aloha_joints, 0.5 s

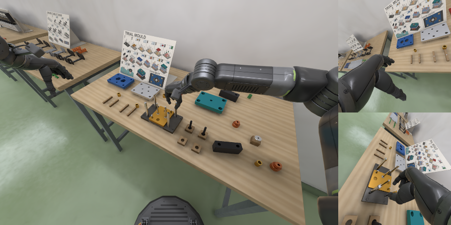R joints 100 33 -97 105 72 -51 36, 493 -16 137, 5 2 -100, 71 70 5, 14, tips 15 26 125, 15 67 126, 6 44 74, -10 40 66, -22 39 59. L joints 87 72 -65 93 77 -76 19, 518 439 224, 0 0 -100, -100 -1 0, 96, tips 15 12 123, 21 -106 124, 4 -106 125, -13 -107 122, -28 -104 102. Torso joints 297. Base. Head 0 46. Camera 91 2 527, 67 0 -74, 0 -100 0
[1.526, 1.260, -1.137, 1.615, 1.341, -1.319, 0.339, 1.00, 0.015, 0.012, 0.123, 0.021, -0.106, 0.124, 0.004, -0.106, 0.125, -0.013, -0.107, 0.122, -0.028, -0.104, 0.102, 1.739, 0.575, -1.700, 1.834, 1.263, -0.893, 0.621, 0.15, 0.015, 0.026, 0.125, 0.015, 0.067, 0.126, 0.006, 0.044, 0.074, -0.010, 0.040, 0.066, -0.022, 0.039, 0.059, 0.297, 0.000, 0.000, 0.000, -0.001, 0.798]

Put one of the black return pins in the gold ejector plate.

[1.525, 1.260, -1.138, 1.611, 1.341, -1.316, 0.336, 1.00, 0.015, 0.012, 0.123, 0.021, -0.106, 0.124, 0.004, -0.106, 0.125, -0.013, -0.107, 0.122, -0.028, -0.104, 0.102, 1.762, 0.952, -1.750, 2.110, 1.321, -0.871, 0.492, 0.14, 0.015, 0.026, 0.125, 0.015, 0.067, 0.126, 0.006, 0.044, 0.074, -0.010, 0.040, 0.066, -0.022, 0.039, 0.059, 0.297, 0.000, 0.000, 0.000, -0.001, 0.798]
